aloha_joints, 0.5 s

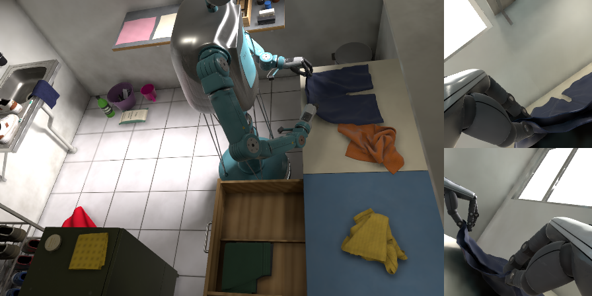R joints 26 50 -71 88 12 33 38, 385 -115 887, 25 70 -67, 44 54 72, 0, tips 12 39 124, 22 47 124, 3 49 125. L joints -8 29 -48 109 -76 -43 102, 385 114 888, 67 -17 -72, -74 0 -68, 0, tips 16 -38 125, 22 -49 125, 5 -48 126. Torso joints 405. Base. Camera 355 -1155 2121, -24 56 -79, 97 9 -24
[-0.134, 0.514, -0.832, 1.910, -1.323, -0.745, 1.774, 0.00, 0.016, -0.038, 0.125, 0.022, -0.049, 0.125, 0.005, -0.048, 0.126, 0.455, 0.873, -1.232, 1.542, 0.202, 0.569, 0.665, 0.00, 0.012, 0.039, 0.124, 0.022, 0.047, 0.124, 0.003, 0.049, 0.125, 0.405, 0.000, 0.000, 0.000]

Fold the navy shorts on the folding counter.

[-0.217, 0.516, -0.886, 1.837, -1.584, -0.822, 1.978, 0.00, 0.018, -0.064, 0.114, 0.019, -0.033, 0.118, 0.005, -0.040, 0.121, 0.433, 0.878, -1.289, 1.513, 0.095, 0.669, 0.591, 0.00, 0.021, 0.079, 0.100, 0.017, 0.021, 0.108, 0.006, 0.035, 0.116, 0.405, 0.000, 0.000, 0.000]
